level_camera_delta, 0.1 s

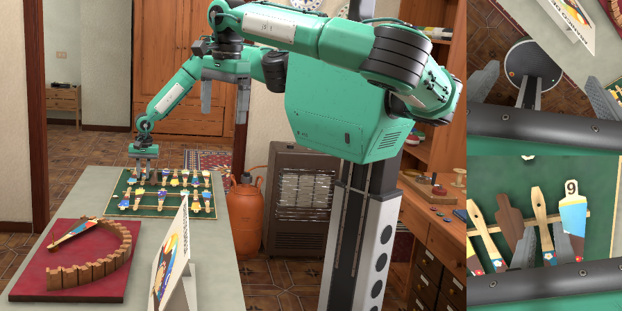R -310 627 1840, -1 100 0, -100 -1 -8, 23. L -8 212 1083, 0 100 0, -67 0 75, 110. Base. Camera 672, 2 27 96, 100 -7 0

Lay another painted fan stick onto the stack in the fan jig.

R501513511500500500500 L500500500 B500500500
